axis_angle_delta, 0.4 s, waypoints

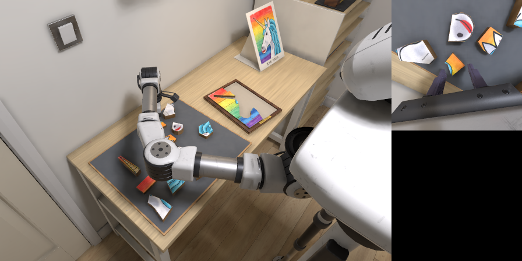R 823 2 53, 0 0 -100, -77 64 0, 52. Base. Camera 188 458 842, 45 -49 -74, -74 -67 0

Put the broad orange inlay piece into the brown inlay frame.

position: 0.0 0.0 -2.4
base: 0.0 0.0 0.0
